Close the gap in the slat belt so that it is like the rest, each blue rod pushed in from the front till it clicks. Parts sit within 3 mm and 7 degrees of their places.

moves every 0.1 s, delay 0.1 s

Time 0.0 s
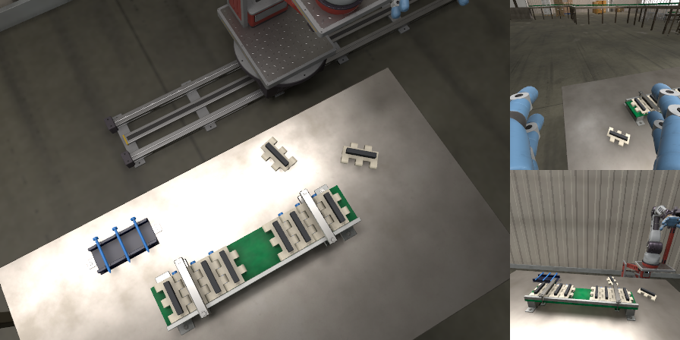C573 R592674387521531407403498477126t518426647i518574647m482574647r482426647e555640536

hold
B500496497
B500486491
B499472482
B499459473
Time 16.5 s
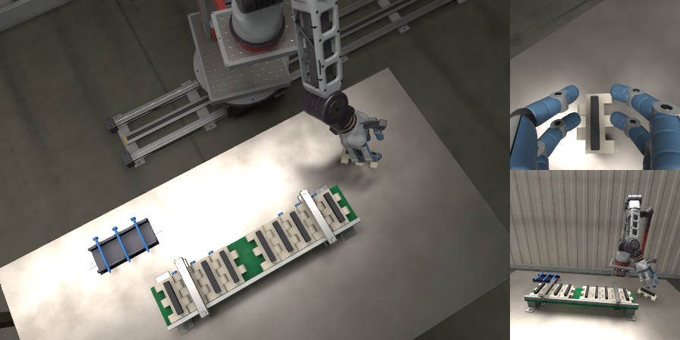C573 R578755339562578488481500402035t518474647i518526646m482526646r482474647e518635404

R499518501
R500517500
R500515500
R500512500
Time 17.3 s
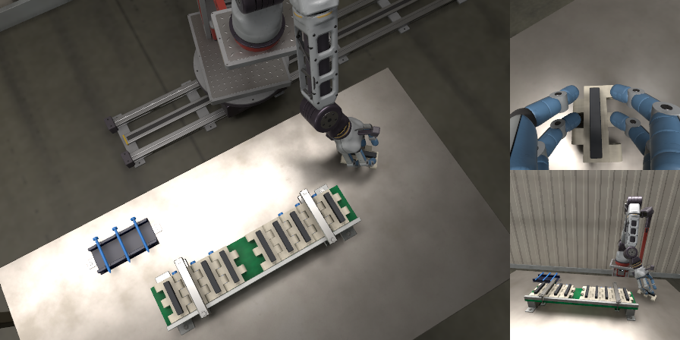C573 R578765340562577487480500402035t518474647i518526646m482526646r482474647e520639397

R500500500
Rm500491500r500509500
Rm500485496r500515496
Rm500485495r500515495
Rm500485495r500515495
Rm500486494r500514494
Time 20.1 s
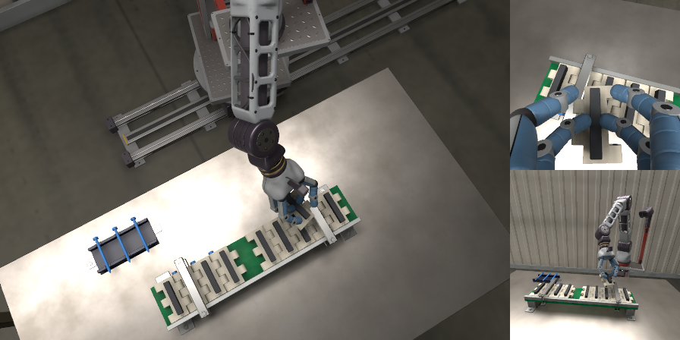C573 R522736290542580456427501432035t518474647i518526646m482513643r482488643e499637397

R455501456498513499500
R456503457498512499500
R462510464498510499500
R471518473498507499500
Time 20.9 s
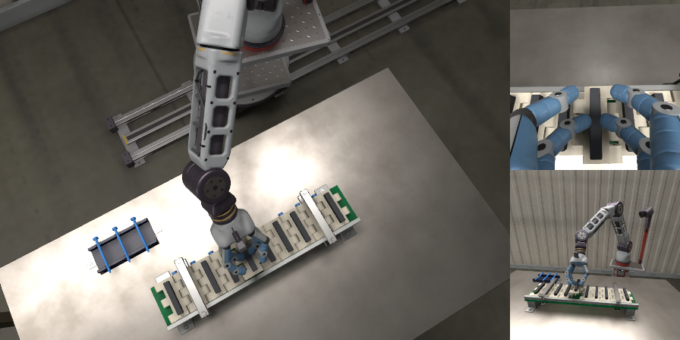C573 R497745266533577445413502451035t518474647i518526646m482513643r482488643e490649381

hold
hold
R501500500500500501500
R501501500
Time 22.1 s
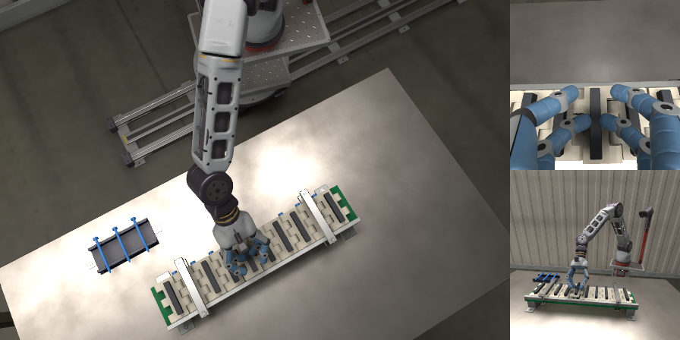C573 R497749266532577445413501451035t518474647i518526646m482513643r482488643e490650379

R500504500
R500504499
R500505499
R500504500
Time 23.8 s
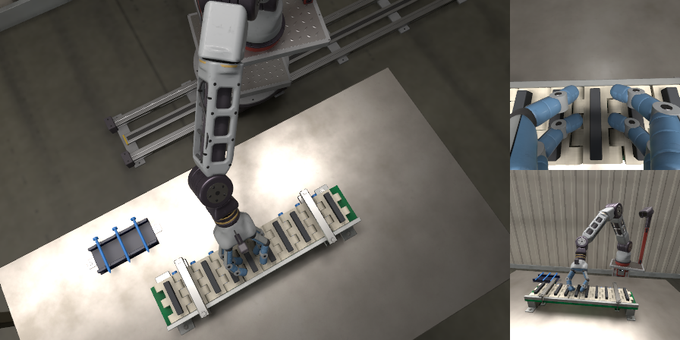C573 R497752265532577445413501451035t518474647i518526646m482522645r482478644e490651378

Rr500499502
hold
Rm500500501
R499498501t500502500i500499500r500501500
R497490504t500501500
R491482509t500506498i500492498m500492498r500508498
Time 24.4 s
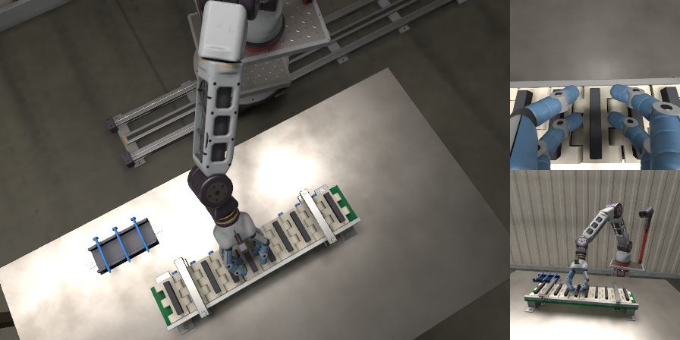C573 R497750266532577445413501451033t518476647i518525646m482523647r482477646e490650379

R475479515t500501500i500499500m500499500r500501500
R459483519499500500500m500498500
R448492518498500499500t500505499i500493498m500493498r500506498
R444503515t500501501i500499501m500502501r500498501
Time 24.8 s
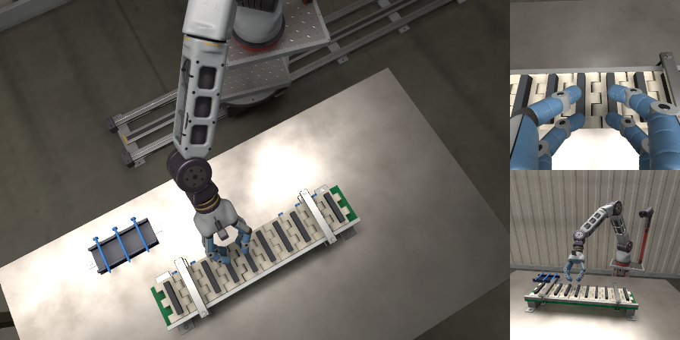C573 R481743273532576443413500451028t518478646i518522646m482519646r482480646e484646386

R442511513499500499500
R442514512498500499500m500506501
R443517511498500499500t500499500m500503500
R443518510498500499500i500501500
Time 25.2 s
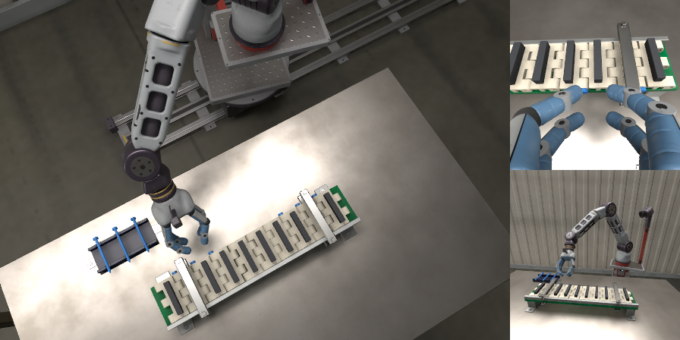C573 R457749278533574441413501451027t518478647i518521647m482522647r482478647e471650386

R442517510498500499500
R443517510498501500500
R450515509498501500500
R458513508
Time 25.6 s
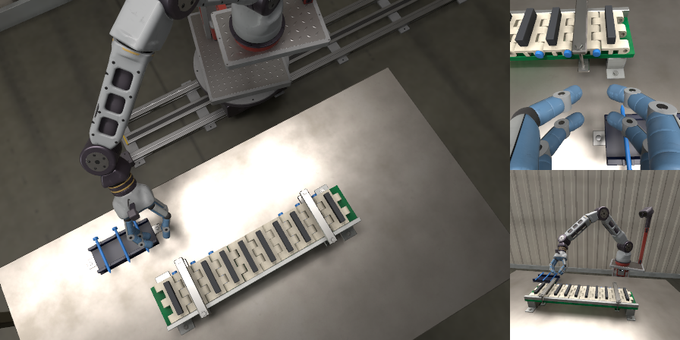C573 R434756282534572439413500452027t518478647i518522647m482522647r482478647e457657385

R469509506
R479506504500500500500
R490503501
hold
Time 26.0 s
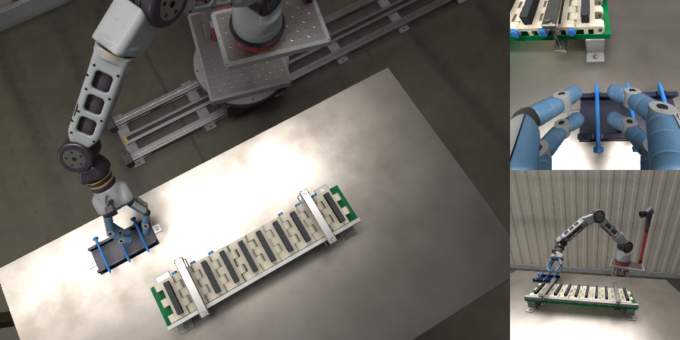C573 R424759284534571439413500452027t518478647i518522647m482522647r482478647e451662385

hold
hold
R500503500
R500507500
R500511500499500500500
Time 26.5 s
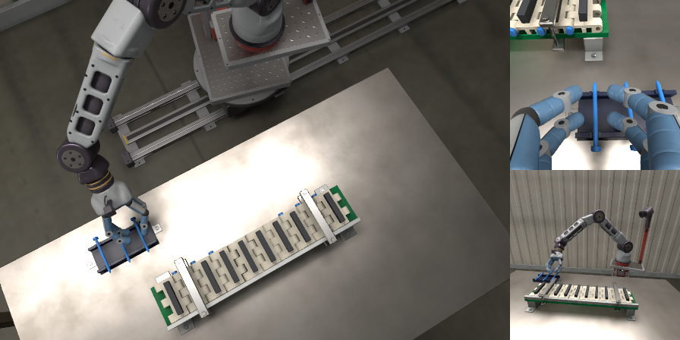C573 R424760284534571439412500452027t518478647i518522647m482522647r482478647e451662384

R501512500
R500511500
R500510500
R500508500
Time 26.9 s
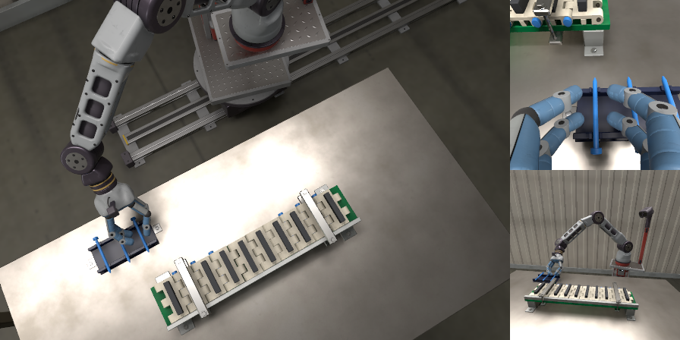C573 R424764284534571438412500452028t518478647i518522647m482522647r482478647e450664383

R500506500
hold
hold
hold
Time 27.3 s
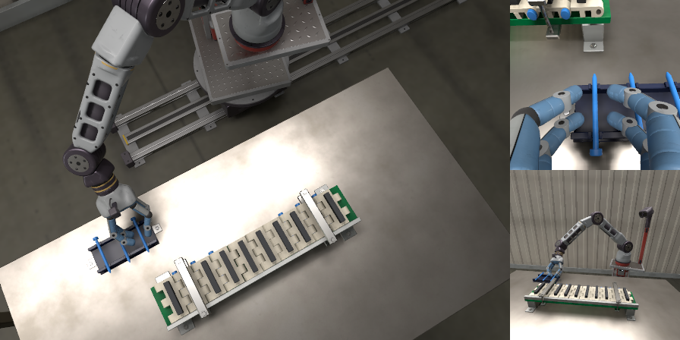C573 R424766284534571438412500452028t518478647i518522647m482522647r482478647e449665382

Rt500512500i500492501m500489499r500511498
Rm500485495r500515495
Ri500492500m500485495r500515495
Ri500492499m500486494r500514494
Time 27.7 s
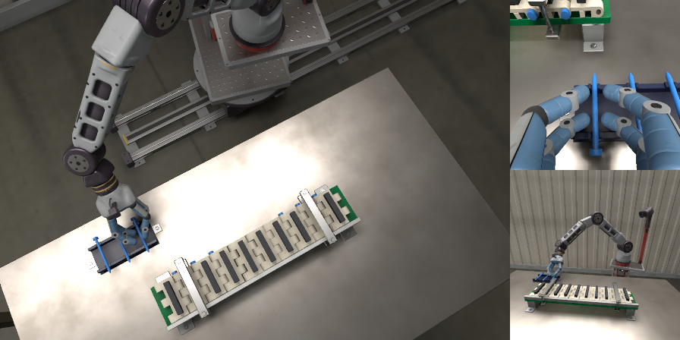C573 R424766284534571438412500452010t518489647i518515648m482510643r482490643e449665382

Rm500487494r500513494
Rm500486493r500514493
hold
hold
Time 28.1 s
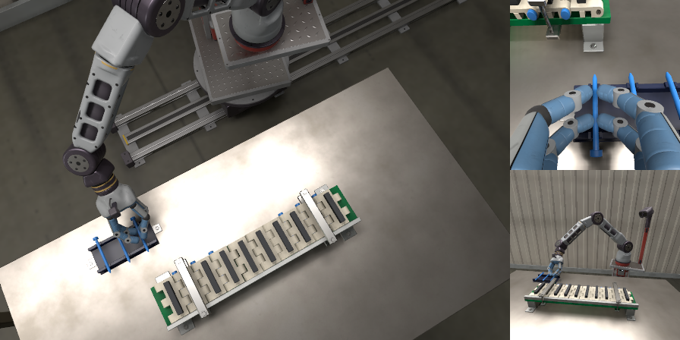C573 R424766284534571438412500452003t518490647i518510647m482509643r482491643e449665382

hold
R501492501
R505484502
R518478506
R534479510
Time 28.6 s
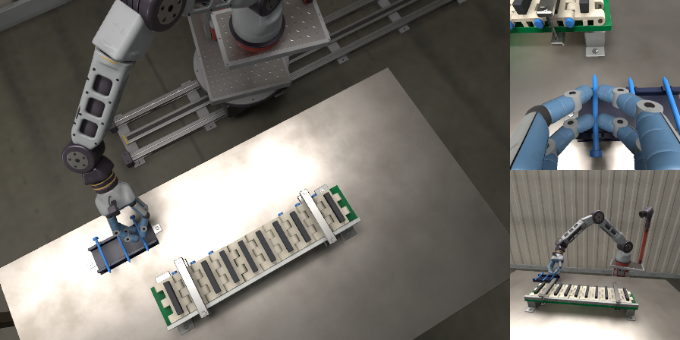C573 R427761285534571438412500452003t518490647i518510647m482509643r482491643e452661385

R549484515
R558494517
R561499518
R561500519
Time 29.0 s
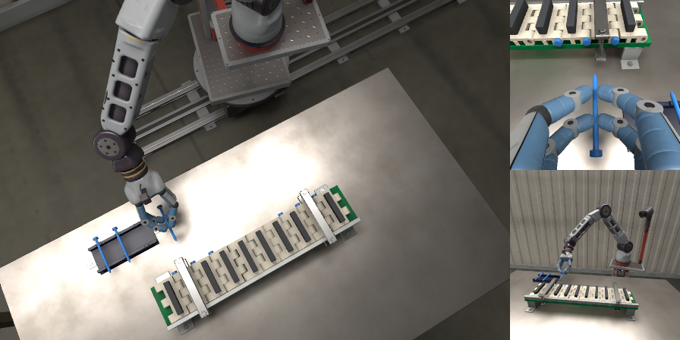C573 R450757292534571438412499452003t518490647i518510647m482509643r482491643e466648390

R561500519500500499500
R561501519
R561501519
R560501518
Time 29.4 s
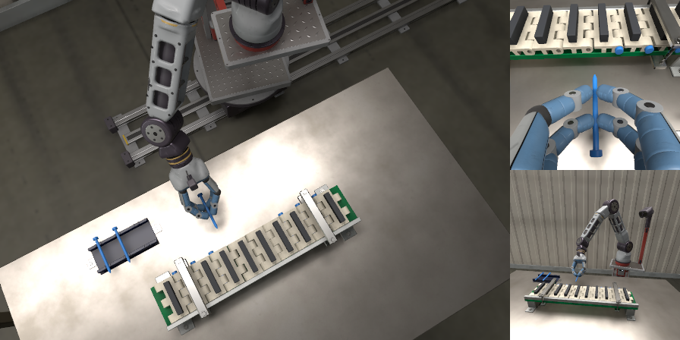C573 R476757300534570438412500452003t518490647i518510647m482509643r482491643e479641396

R554500515
R545501511
R532500502
R520500495
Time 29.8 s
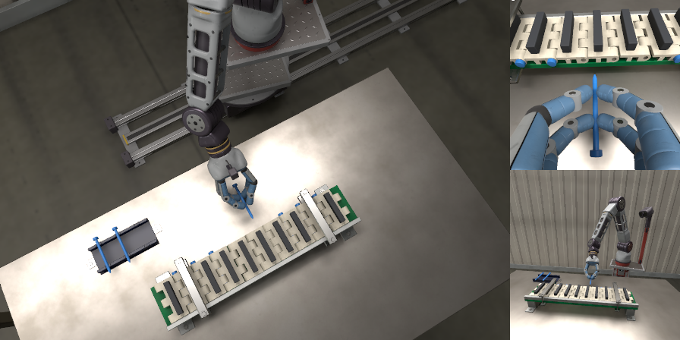C573 R495757304534571438412500452003t518490647i518510647m482509643r482491643e489637398

R509500494499499500500
R503500498
hold
R500500500
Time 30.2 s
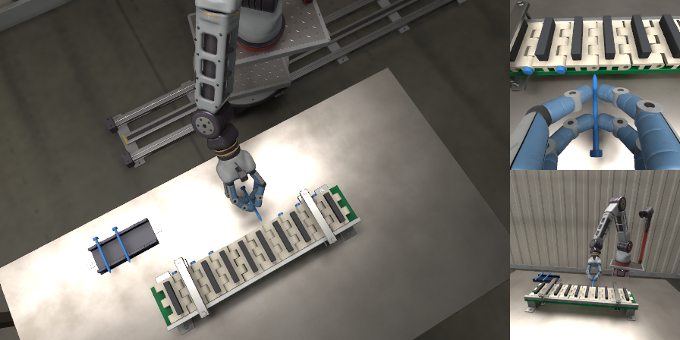C573 R498757303534570437413499451003t518490647i518510647m482509643r482491643e490637398

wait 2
R501500498
R503500495
R505501492
R506501491
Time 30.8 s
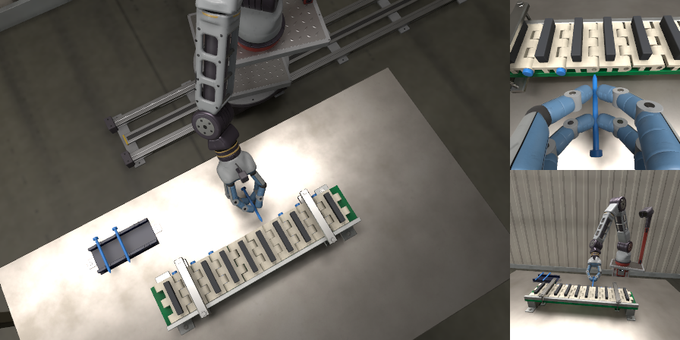C573 R499757302534570437413499451003t518490647i518510647m482509643r482491643e490638396

R506500489
R507499487
R508500486
R507500487
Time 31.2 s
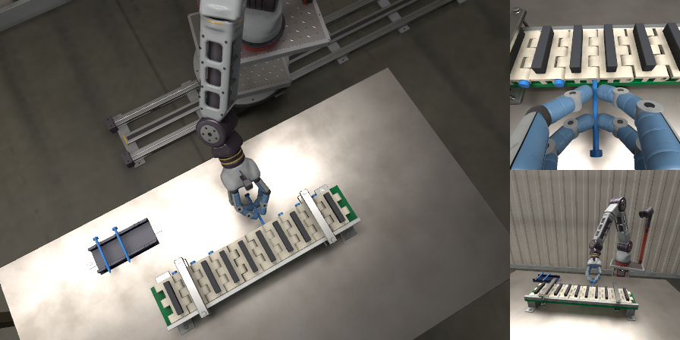C573 R501757297534570437413500451003t518490647i518510647m482509643r482491643e491639394

R505500489
R504500493
R503500496
hold
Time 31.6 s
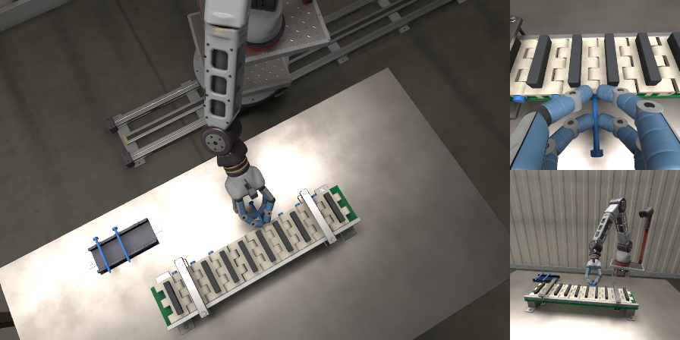C573 R504757293534570437413499451003t518490647i518510647m482509643r482491643e492641391

hold
hold
Rt500506498i500495498m500507499r500493499
hold
Rm500507499r500493499
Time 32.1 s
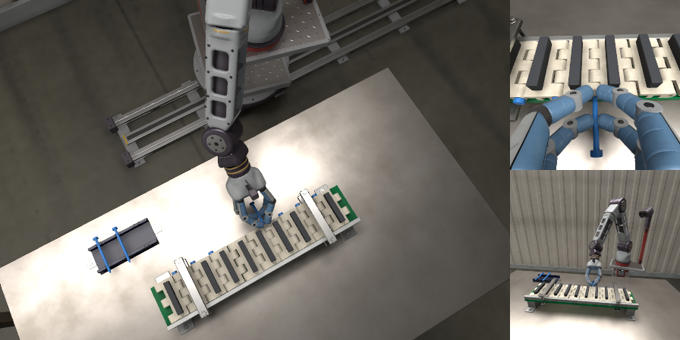C573 R504757292534570437413499451000t518494646i518507646m482512642r482488642e492641391

Rt500502499m500509500r500491500
Rm500510503r500490503
Rm500506503r500494503
Rm500502503r500498503
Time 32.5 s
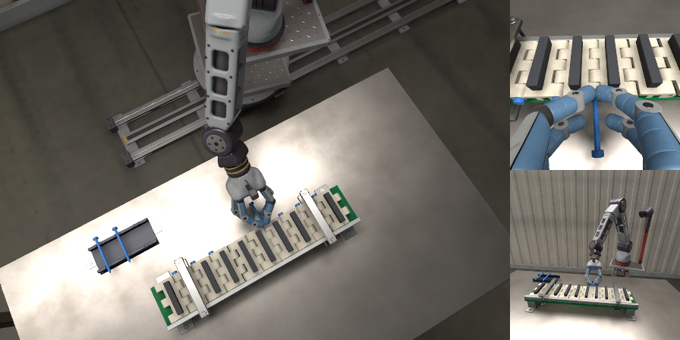C573 R504757292534570437413499451000t518494645i518507646m482521643r482479643e492641391

Rm500500503r500499503
Rm500500502
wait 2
R495500508
R489500518
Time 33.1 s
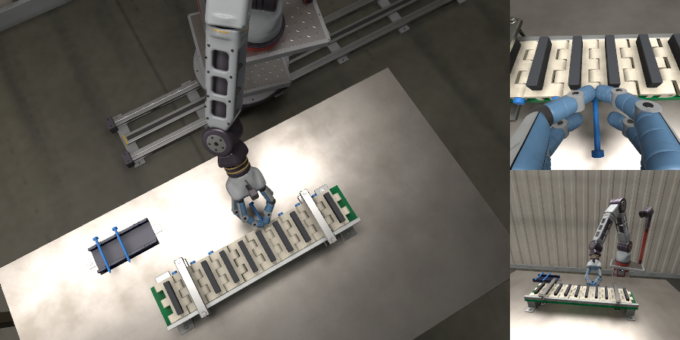C573 R503757294534570437413499451000t518494645i518507646m482523646r482477647e492640392

R483499529500501499500
R479501535
R480507534
R484514527
